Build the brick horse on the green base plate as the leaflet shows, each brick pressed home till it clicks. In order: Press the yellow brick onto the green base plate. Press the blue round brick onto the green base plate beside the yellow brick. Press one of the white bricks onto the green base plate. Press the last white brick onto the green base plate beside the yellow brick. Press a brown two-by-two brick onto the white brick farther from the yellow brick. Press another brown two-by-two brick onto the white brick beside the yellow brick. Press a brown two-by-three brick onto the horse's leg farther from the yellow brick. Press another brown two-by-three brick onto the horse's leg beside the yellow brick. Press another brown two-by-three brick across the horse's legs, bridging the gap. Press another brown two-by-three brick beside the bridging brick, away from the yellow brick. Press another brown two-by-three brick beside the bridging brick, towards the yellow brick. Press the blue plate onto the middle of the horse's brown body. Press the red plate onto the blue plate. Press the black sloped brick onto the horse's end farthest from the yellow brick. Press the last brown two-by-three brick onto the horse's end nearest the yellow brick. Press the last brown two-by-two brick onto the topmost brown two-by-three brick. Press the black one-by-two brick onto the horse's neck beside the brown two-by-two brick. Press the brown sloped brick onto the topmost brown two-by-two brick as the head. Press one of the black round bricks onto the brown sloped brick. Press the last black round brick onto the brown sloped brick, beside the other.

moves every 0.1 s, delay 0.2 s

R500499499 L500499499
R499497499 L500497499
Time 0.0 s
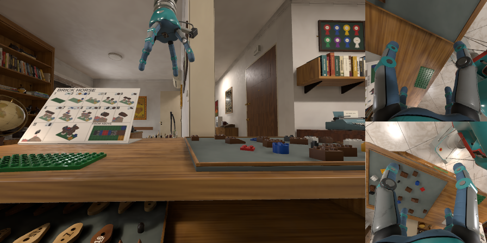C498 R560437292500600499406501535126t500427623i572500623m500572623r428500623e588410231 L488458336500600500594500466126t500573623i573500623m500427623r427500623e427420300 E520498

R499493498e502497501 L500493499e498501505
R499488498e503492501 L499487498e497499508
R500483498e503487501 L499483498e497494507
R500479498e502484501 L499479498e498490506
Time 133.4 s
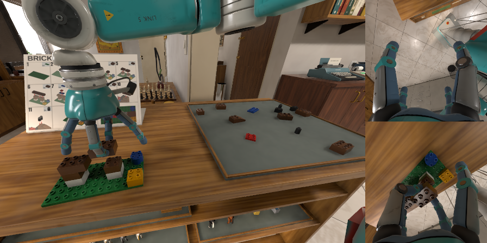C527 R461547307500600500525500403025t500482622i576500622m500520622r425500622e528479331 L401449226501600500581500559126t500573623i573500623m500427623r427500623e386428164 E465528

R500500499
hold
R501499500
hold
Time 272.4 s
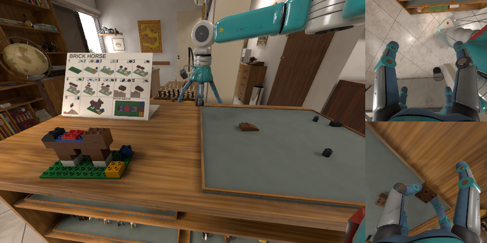C527 R513542368500600500504500600025t500481622i576500621m500519622r419500620e579478338 L401447226501600500581500559126t500573623i573500623m500427623r427500623e386428165 E465528

R464482467
R464479467500499500500
R465478468e472492502
R465478468499499500500e471491501
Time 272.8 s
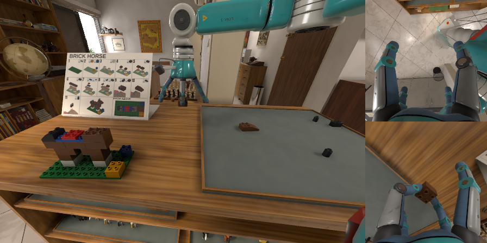C527 R497535354500600500503500600025t500481622i575500622m500519622r420500620e569477339 L401447226501600500581500559126t500573623i573500623m500427623r427500623e386428165 E465528

R465478468e467491500
R465480467
R464481467500499500500
R463484467
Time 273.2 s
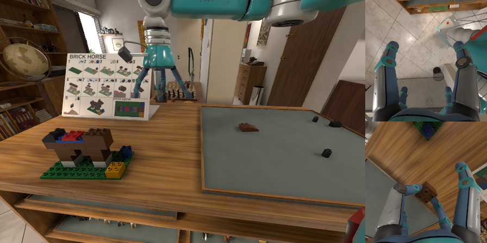C527 R482526340500600500502500600025t500481622i575500622m500519622r420500620e555473339 L401447226501600500581500559126t500573623i573500623m500427623r427500623e386428165 E465528

R462490466
R462496465
R464502467
R467507470500499501500
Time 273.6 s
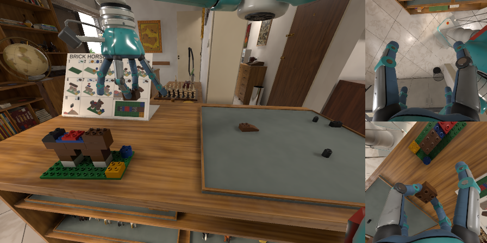C527 R466522325500600500501500600025t500481622i575500622m500519622r420500620e537472335 L401447226501600500581500559126t500573623i573500623m500427623r427500623e386428165 E465528

R474513476
R482517483
R491516491
R497513497
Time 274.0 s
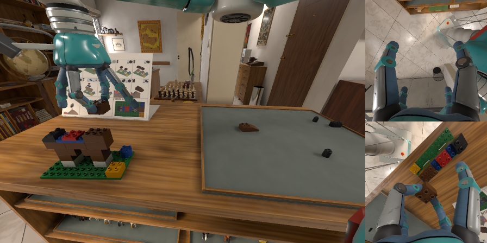C527 R455527316500600500500500600025t500481622i575500622m500519622r420500620e527474331 L401447226501600500581500559126t500573623i573500623m500427623r427500623e386428165 E465528

R500508500
R501504500
hold
hold
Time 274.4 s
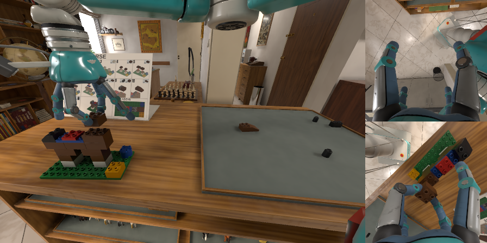C527 R453532314500600500500500600025t500481622i575500622m500519622r420500620e524477329 L401447226501600500581500559126t500573623i573500623m500427623r427500623e386428165 E465528

hold
R501499499
hold
hold
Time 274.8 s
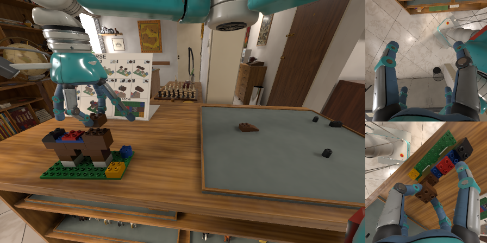C527 R453533314500600500500500600025t500481622i575500622m500519622r420500620e524477329 L401447226501600500581500559126t500573623i573500623m500427623r427500623e386428165 E465528

hold
R500502499
R500506499501501499500
R500508499
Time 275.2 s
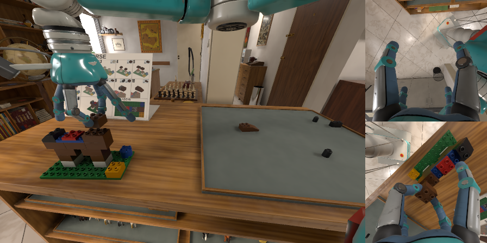C527 R453533314500600500500500600025t500481622i575500622m500519622r420500620e524478329 L401447226501600500581500559126t500573623i573500623m500427623r427500623e386428165 E465528

R500507499
R501505499
R501503499
hold
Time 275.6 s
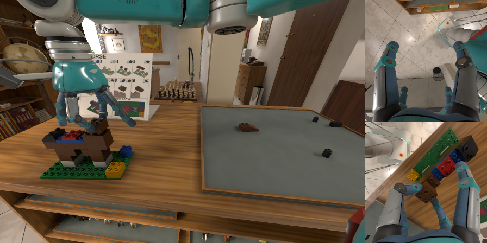C527 R453537314501600501501499600025t500481622i575500622m500519622r420500620e524479329 L401447226501600500581500559126t500573623i573500623m500427623r427500623e386428165 E465528

hold
hold
hold
hold
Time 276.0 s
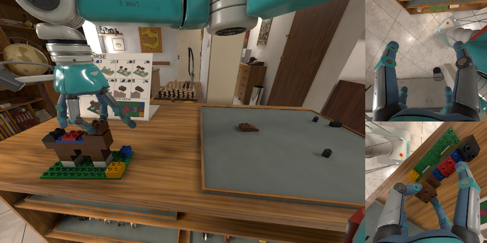C527 R453537314500600501501499600025t500481622i575500622m500519622r419500620e524479329 L401447226501600500581500559126t500573623i573500623m500427623r427500623e386428165 E465528

R500501499
R500502499
R501506499
R501510499
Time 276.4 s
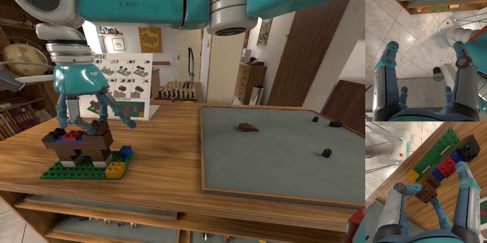C527 R453537314500600501501499600025t500481622i575500622m500519622r419500620e524479329 L401447226501600500581500559126t500573623i573500623m500427623r427500623e386428165 E465528

R501512499
R500512500
hold
R500510500
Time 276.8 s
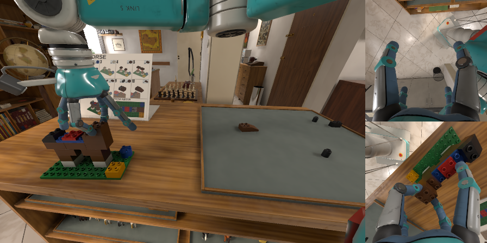C527 R453538314500600501501499600024t500482621i575500622m500519622r419500620e523480329 L401447226501600500581500559126t500573623i573500623m500427623r427500623e386428165 E465528

R500505500
R500500500
R500499500
hold
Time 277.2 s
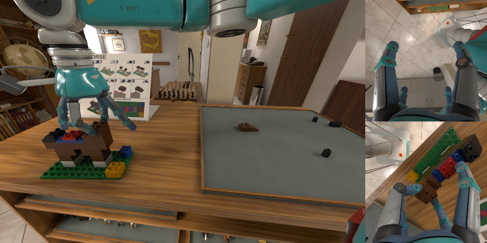C527 R453538314500600501501499600024t500481621i575500622m500519622r419500620e524480329 L401447226501600500581500559126t500573623i573500623m500427623r427500623e386428165 E465528

hold
Rt500515493m500477488r498500499
Rt500500499m500499500r499500500
Rt500499500m500501500
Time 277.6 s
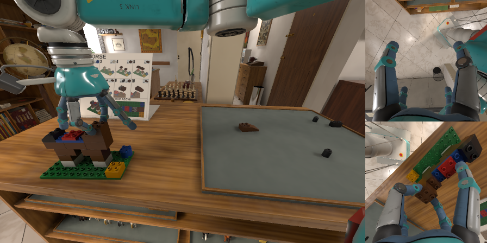C527 R453538314501600501501499600025t500481621i575500622m500519622r419500620e524480329 L401447226501600500581500559126t500573623i573500623m500427623r427500623e386428165 E465528

Rt500498500m500502500
Rt500497500m500503500
Rt500495500i506500497m500505500r496500497
Rt500493501i511500494m500506500r491500494
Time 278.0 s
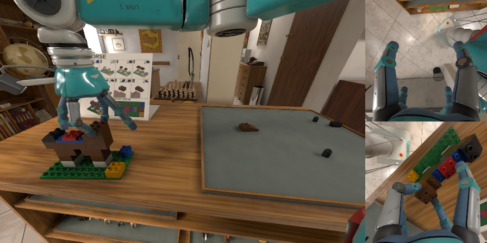C527 R453538314501600501501499600031t500478622i575500622m500522623r419500620e524480329 L401447226501600500581500559126t500573623i573500623m500427623r427500623e386428165 E465528

R501498499t500496501i515500491
Ri512500492r491500493
Rt500499501i508500494r494500495
R500496500i505500496m500501501
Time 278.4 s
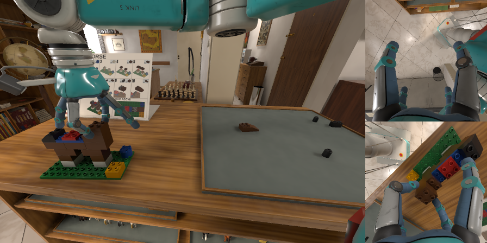C527 R453538314501600501501499600042t500472623i588500614m500528623r410500614e524480329 L401447226501600500581500559126t500573623i573500623m500427623r427500623e386428165 E465528

R500491500r497500498
R501483499i502500499r496500497
R504475499
R515472503500503500500i501500499r496500497
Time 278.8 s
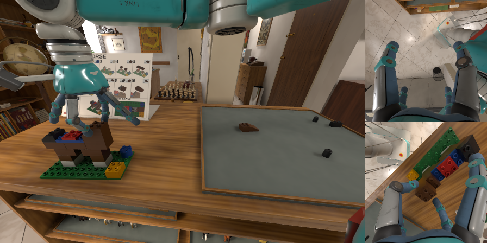C527 R453535314500600501501499600044t500472623i593500611m500529623r408500612e524478329 L401447226501600500581500559126t500573623i573500623m500427623r427500623e386428165 E465528

R533473508500506500500i503500498r497500497
R547480511500508500500
R554489512500510500500
R555495512500510500500
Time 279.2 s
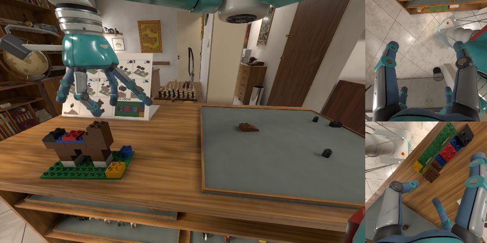C527 R465524317500600501508499600044t500472623i596500608m500529623r405500609e536473335 L401447226501600500581499559126t500573623i573500623m500427623r427500623e386428165 E465528

R555499512499510500500
R555501512499511500500
R556503513500512499500
R555504513500513499500
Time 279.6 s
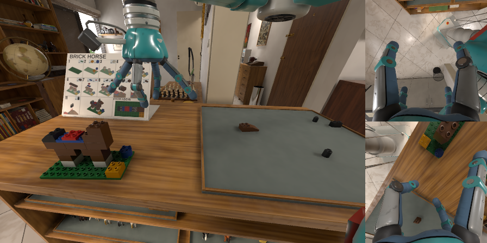C527 R489524323499600500524500597044t500472623i597500608m500529623r404500608e560472339 L401447226501600500581499559126t500573623i573500623m500427623r427500623e386428165 E465528

R554504512500513500500
R555505512500514500500
R555506513499514500500
R555506513499514500500
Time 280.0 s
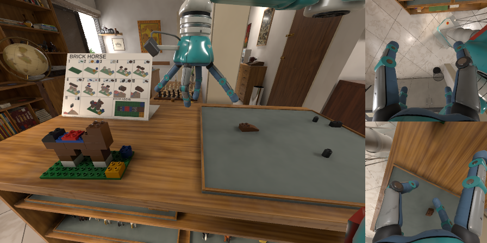C527 R513526329500600501543500590044t500472623i597500608m500529623r404500608e585470336 L401447226501600500581499559126t500573623i573500623m500427623r427500623e386428165 E465528

R554507512500514499500
R554507512500515499500
R554507513500515500500
R554507513500515500500
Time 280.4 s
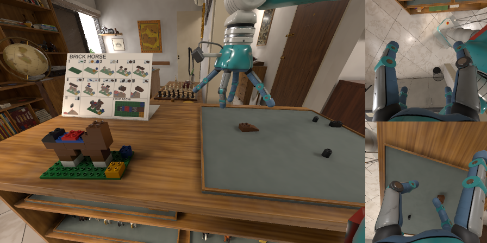C527 R536530334500600500562500579044t500472623i597500608m500529623r404500608e607463325 L401447226501600500581499559126t500573623i573500623m500427623r427500623e386428165 E465528

R555508513500515500500
R555508513500515500500
R554508513500515500500
R554508512500515500500
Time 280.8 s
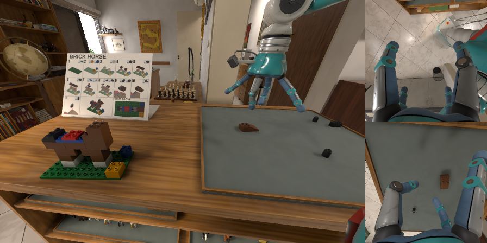C527 R560533340499600500578500563044t500472623i597500608m500529623r404500608e621453310 L401447226501600500581500559126t500573623i573500623m500427623r427500623e386428165 E465528

R554507513500515500500
R554506513500515499500
R555506513500515499500
R555506513500514500500e505495488
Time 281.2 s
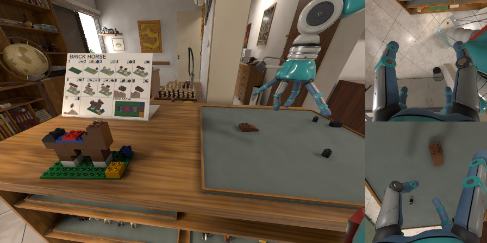C527 R583537346500600500590500544044t500472623i597500608m500529623r404500608e625445300 L401447226501600500581500559126t500573623i573500623m500427623r427500623e386428165 E465528

R554505513500513500500
R554504513500513500500
R555504513500513500500
R555503513501512500500
